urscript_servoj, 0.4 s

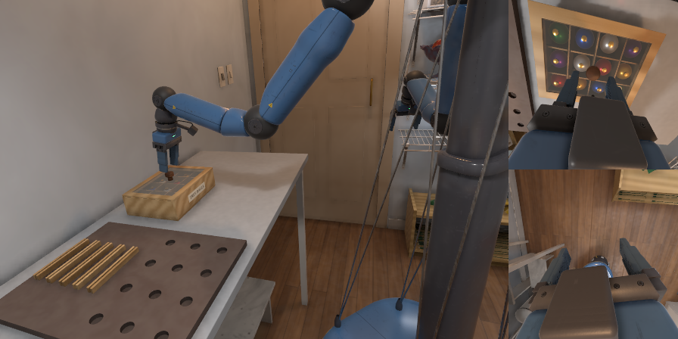R joints 33 -4 117 0 -93 0, 413 -431 81, 29 -19 -94, -54 -84 0, 94. L joints 40 33 77 0 -100 3, 519 589 132, 12 11 -99, 68 -73 0, 52. Torso joints 781. Base. Camera -489 751 477, 84 -40 -37, -46 -88 -9
servoj([0.5776, -0.0660, 2.0369, 0.0014, -1.6213, -0.0055]) # right
rq_move(0) # right
servoj([0.7022, 0.5706, 1.3469, -0.0063, -1.7498, 0.0483]) # left
rq_move(114) # left
set_torso([0.781])
set_base([0.000, 0.000, 0.0000])

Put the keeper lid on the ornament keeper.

servoj([0.5749, -0.0652, 2.0361, -0.0002, -1.6217, -0.0034]) # right
servoj([0.7000, 0.4289, 1.6708, -0.0131, -1.7990, 0.0472]) # left
set_base([0.000, 0.000, -0.0001])
